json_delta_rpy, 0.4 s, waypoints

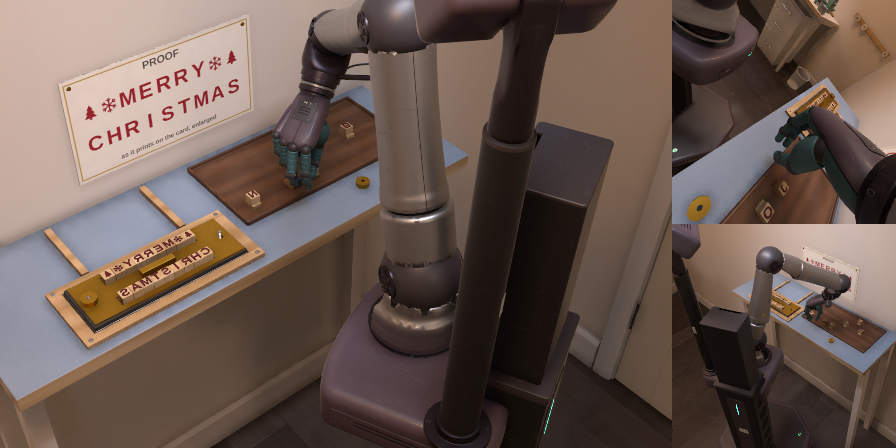R 331 -184 74, 0 0 -100, 2 100 0, 12, tips 15 35 124, 24 62 126, 6 62 126, -10 40 65, -22 39 59. Base. Camera -205 874 1013, 31 -68 -66, -90 -43 2

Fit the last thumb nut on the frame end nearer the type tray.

{"arm": {"position": {"x": -56.9, "y": -101.3, "z": -30.5}, "rotation": {"roll": 2.6, "pitch": 0.0, "yaw": -12.9}, "grip": 0.38, "thumb": {"thumb_x": 0.2, "thumb_y": -14.4, "thumb_z": 0.1}, "index": {"index_x": -0.2, "index_y": 10.3, "index_z": -0.7}, "middle": {"middle_x": 0.0, "middle_y": 11.5, "middle_z": -0.6}, "ring": {"ring_x": 0.0, "ring_y": 0.1, "ring_z": -0.1}, "little": {"little_x": 0.2, "little_y": 0.0, "little_z": -0.1}}, "base": {"forward": 0.0, "left": 0.1, "turn_left": 0.0}}
